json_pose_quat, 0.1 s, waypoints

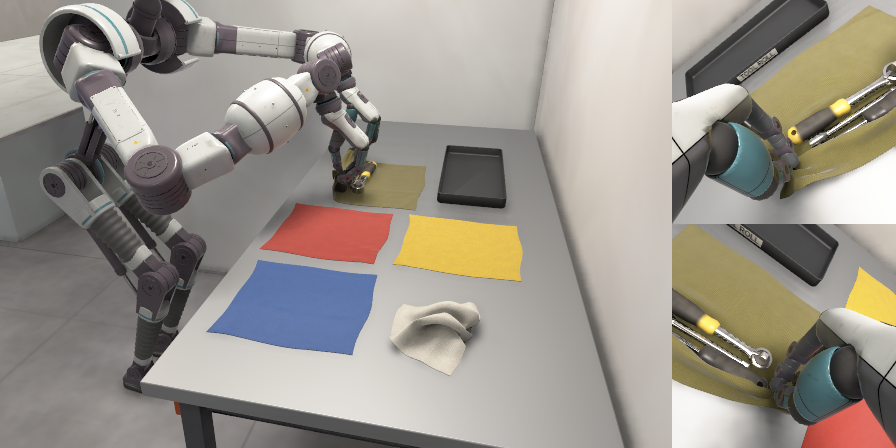R 727 -149 926, -28 0 -96, 96 2 -28, 0, tips 23 57 150, 32 67 154, 6 65 153. L 718 88 920, -18 0 -98, -98 5 18, 0, tips 22 -59 149, 33 -67 154, 6 -61 151. Base. Camera 1040 -1446 1435, -22 87 -44, 97 24 0
{"right": {"position": [0.727, -0.149, 0.926], "rotation": [0.100, -0.694, -0.706, 0.100], "gripper": 0.000, "thumb": [0.023, 0.057, 0.150], "index": [0.032, 0.067, 0.154], "middle": [0.006, 0.065, 0.153]}, "left": {"position": [0.718, 0.088, 0.920], "rotation": [0.064, 0.685, -0.722, -0.064], "gripper": 0.000, "thumb": [0.022, -0.059, 0.149], "index": [0.033, -0.067, 0.154], "middle": [0.006, -0.061, 0.151]}, "base": [0.000, 0.000, 0.000]}

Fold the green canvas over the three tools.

{"right": {"position": [0.730, -0.150, 0.926], "rotation": [0.104, -0.693, -0.705, 0.105], "thumb": [0.025, 0.080, 0.138], "index": [0.029, 0.048, 0.145], "middle": [0.007, 0.059, 0.149]}, "left": {"position": [0.725, 0.089, 0.923], "rotation": [0.076, 0.689, -0.717, -0.077], "thumb": [0.025, -0.079, 0.139], "index": [0.029, -0.049, 0.145], "middle": [0.007, -0.059, 0.149]}, "base": [0.000, 0.001, 0.000]}
